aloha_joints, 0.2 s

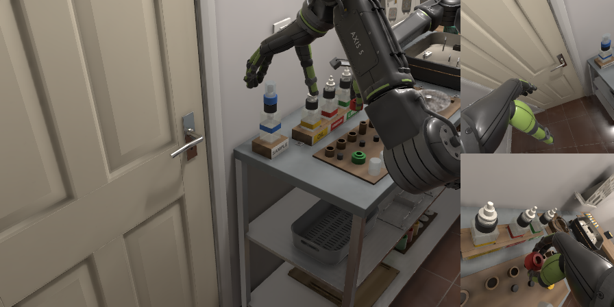R joints 109 38 -115 109 -107 98 -48, 483 -237 134, -1 0 -100, 44 -90 -1, 34, tips 15 22 124, 24 72 125, 6 72 125, -10 40 58, -21 40 53. L joints 131 60 -86 91 92 -97 31, 463 339 442, 0 0 -100, -100 0 0, 96, tips 15 12 123, 21 -106 124, 4 -106 125, -13 -107 122, -28 -104 102. Torso joints 458. Base. Camera 104 1101 831, 45 -71 -54, -85 -52 -4
[2.285, 1.051, -1.500, 1.585, 1.609, -1.701, 0.540, 1.00, 0.015, 0.012, 0.123, 0.021, -0.106, 0.124, 0.004, -0.106, 0.125, -0.013, -0.107, 0.122, -0.028, -0.104, 0.102, 1.904, 0.659, -2.014, 1.895, -1.862, 1.704, -0.835, 0.36, 0.015, 0.022, 0.124, 0.024, 0.072, 0.125, 0.006, 0.072, 0.125, -0.010, 0.040, 0.058, -0.021, 0.040, 0.053, 0.458, 0.000, 0.000, 0.000]

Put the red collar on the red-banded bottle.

[2.285, 1.051, -1.500, 1.585, 1.609, -1.701, 0.540, 1.00, 0.015, 0.012, 0.123, 0.021, -0.106, 0.124, 0.004, -0.106, 0.125, -0.013, -0.107, 0.122, -0.028, -0.104, 0.102, 1.950, 0.671, -1.996, 1.770, -1.850, 1.691, -1.007, 0.21, 0.016, 0.044, 0.118, 0.023, 0.060, 0.123, 0.005, 0.061, 0.121, -0.010, 0.041, 0.056, -0.021, 0.041, 0.051, 0.458, 0.000, 0.000, 0.000]
